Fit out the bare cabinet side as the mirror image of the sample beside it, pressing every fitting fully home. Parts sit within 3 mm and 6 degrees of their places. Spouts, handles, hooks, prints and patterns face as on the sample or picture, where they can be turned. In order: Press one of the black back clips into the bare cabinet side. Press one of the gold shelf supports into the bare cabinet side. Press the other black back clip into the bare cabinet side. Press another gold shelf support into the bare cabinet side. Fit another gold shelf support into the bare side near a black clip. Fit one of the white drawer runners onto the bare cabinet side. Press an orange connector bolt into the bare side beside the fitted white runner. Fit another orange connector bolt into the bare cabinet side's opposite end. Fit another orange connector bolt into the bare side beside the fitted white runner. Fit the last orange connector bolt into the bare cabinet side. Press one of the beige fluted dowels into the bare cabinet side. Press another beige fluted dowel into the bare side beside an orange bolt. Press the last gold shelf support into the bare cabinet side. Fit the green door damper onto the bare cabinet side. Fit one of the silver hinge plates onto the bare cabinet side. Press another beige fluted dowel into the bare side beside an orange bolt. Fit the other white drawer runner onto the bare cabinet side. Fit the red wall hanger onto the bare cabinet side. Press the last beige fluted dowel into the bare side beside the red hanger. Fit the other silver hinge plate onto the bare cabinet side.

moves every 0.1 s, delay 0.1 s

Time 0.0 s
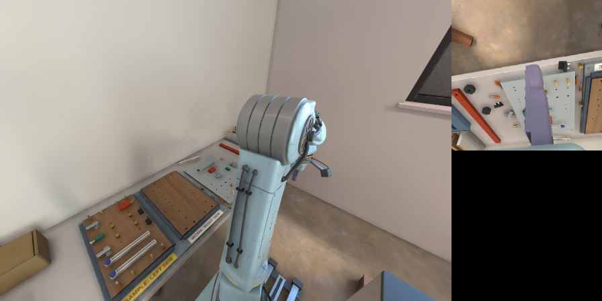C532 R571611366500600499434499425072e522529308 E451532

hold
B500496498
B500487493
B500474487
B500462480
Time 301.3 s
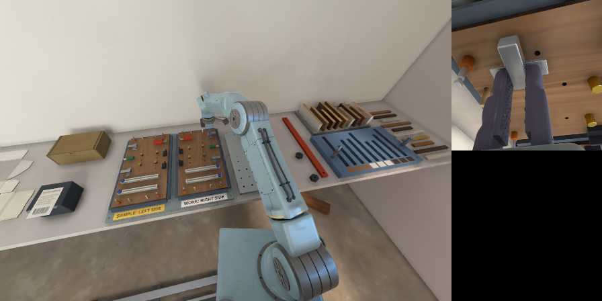C549 R480658411500600499520499402012e520577346 E502549

R500502500
R500504500
R500505500
R500504499
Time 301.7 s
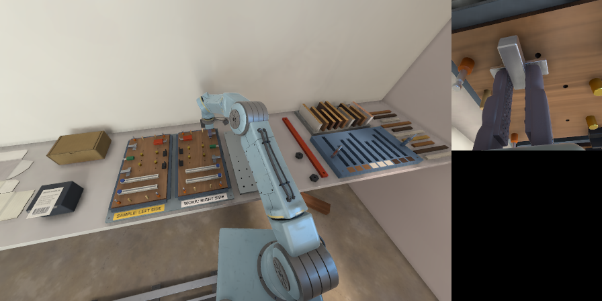C549 R480660411500600499519499402012e520578346 E502549

R500503499
R500503500
R500505501
R500505500
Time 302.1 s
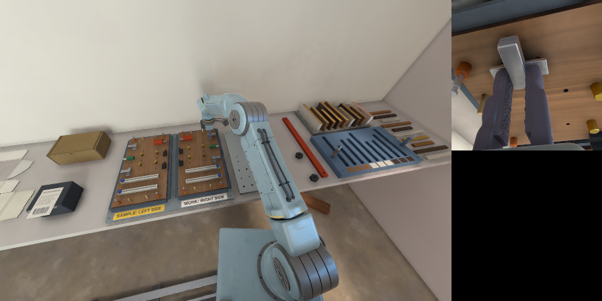C549 R480661411500600499519499402012e520578347 E502549

R500503500
hold
hold
R500505500499500499500
R500510499
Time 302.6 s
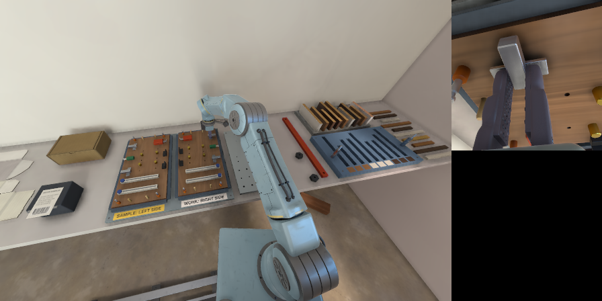C549 R480662411500600499519499402012e519579347 E502549

R501513499499500499500
R501518499498500499500
R501523498497500499500
R501526498
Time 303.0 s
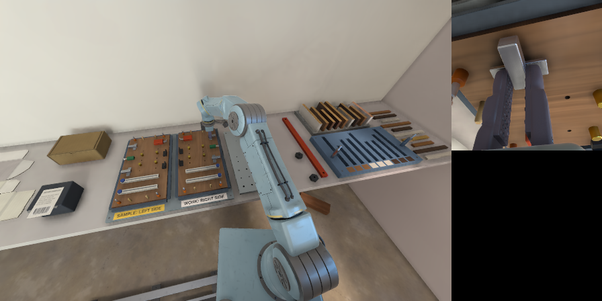C549 R480663412501600499519499402013e519581348 E502549

R502526498
hold
hold
R501514499498500499500
R500503500500500500500
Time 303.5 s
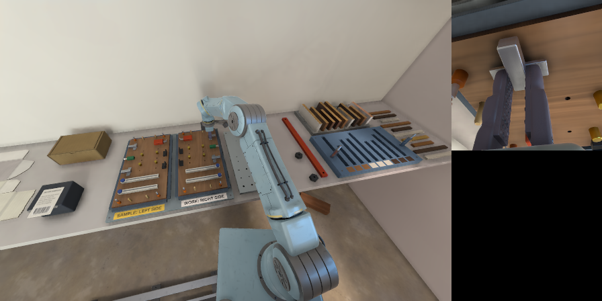C549 R480663412500600499519499402012e519580348 E502549

R500500500
R500500500500500500510
R500500500500500500506
hold
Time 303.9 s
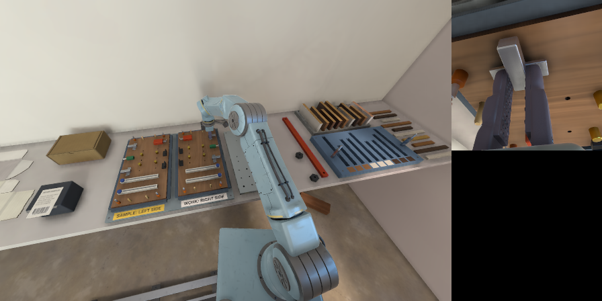C549 R480663411500600499519499402015e519579347 E502549

hold
hold
hold
R500496500
R500489499
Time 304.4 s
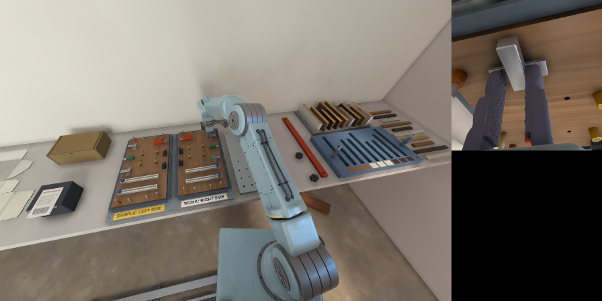C549 R480662411500600499519499402018e519579347 E502549

R501471498
R502456495500500500540
R506445487500500500540
R510445476500500500540
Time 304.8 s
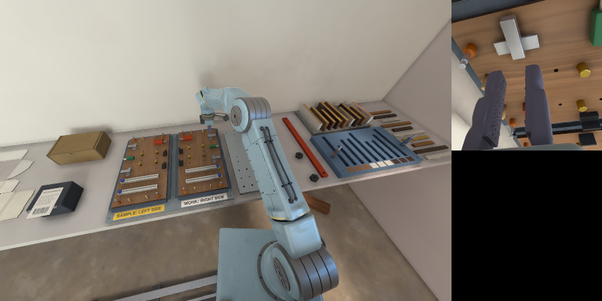C549 R482642407500600499519499402033e522568342 E502549

R515457465500500500540
R517474459500500500532
R514490466
R509498478
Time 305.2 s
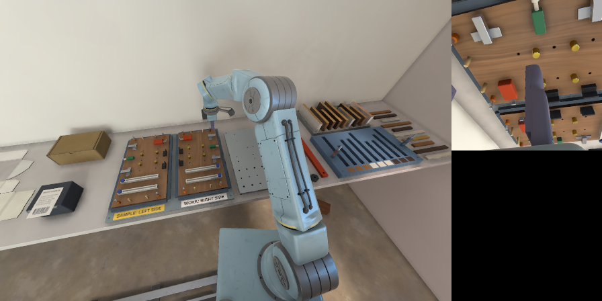C549 R488632393500600500519500402072e529550329 E502549

R503502491
R501501497
hold
hold
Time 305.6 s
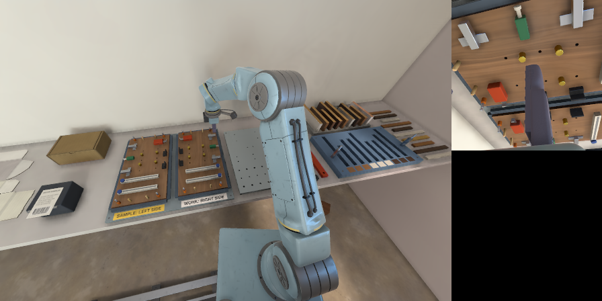C549 R489632390500600500519500402072e530548328 E502549

hold
hold
hold
hold
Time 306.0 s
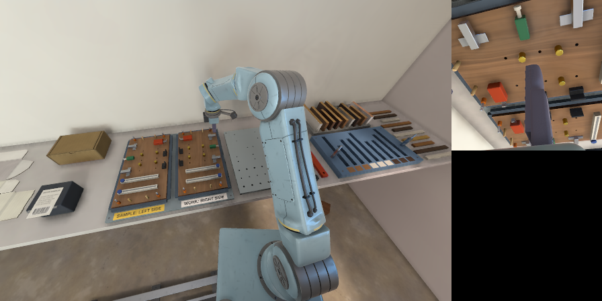C549 R489632390500600499519499402072e530548328 E502549

hold
hold
hold
hold
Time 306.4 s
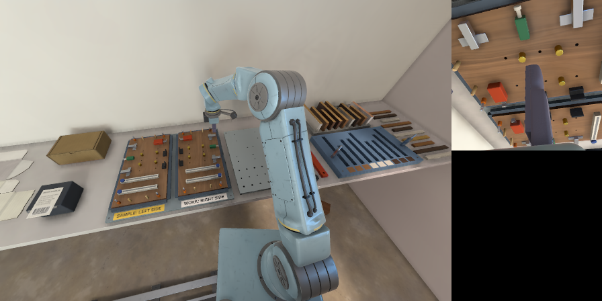C549 R489632390500600499519499402072e530548328 E502549

done
